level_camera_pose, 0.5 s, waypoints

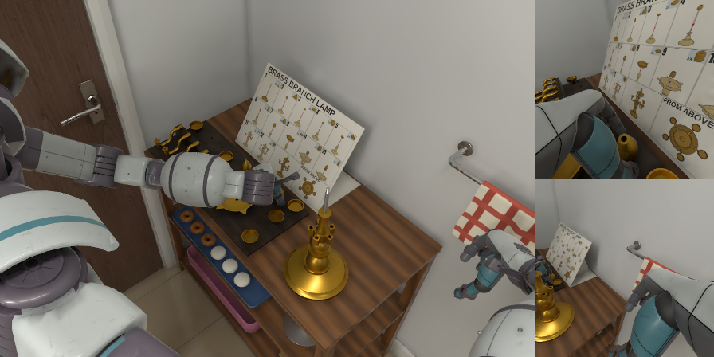R 390 792 474, -32 94 14, 39 -1 92, 43, tips 21 15 153, 22 101 155, 9 55 93. L 29 1085 934, 34 93 16, 36 3 -93, 31, tips 22 -22 153, 22 -94 155, 9 -54 93. Base. Camera 1117, 0 74 67, 100 0 0
R597698369468594514539499592043t500500500i500500500m500500500 L507771484534593516536503407031t500500500i500500500m500500500 B500500500

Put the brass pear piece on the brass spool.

R597698369468594514538499592042t501500500i500501500 L507772483533593516536503407021t500493500i501508500
